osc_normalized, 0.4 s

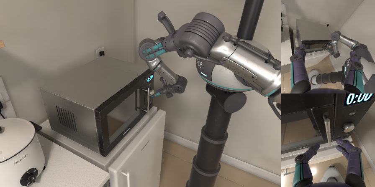R 186 -289 1076, 44 -64 -62, -82 -57 0, 32, tips 0 -22 96, 8 21 97, -8 21 97. L 315 106 1493, 9 -92 -37, -88 -25 42, 83, tips 0 50 96, 8 -49 97, -8 -49 97. Camera 495 598 1671, -21 -82 -54, -97 24 1

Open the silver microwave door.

[0.120, -0.187, -0.159, 0.018, 0.008, 0.000, 0.56, 0.000, 0.048, -0.012, 0.000, -0.034, -0.006, 0.000, -0.034, -0.006, 0.000, 0.000, 0.000, 0.000, 0.000, 0.000, -1.00, 0.000, 0.000, 0.000, 0.000, 0.000, 0.000, 0.000, 0.000, 0.000]
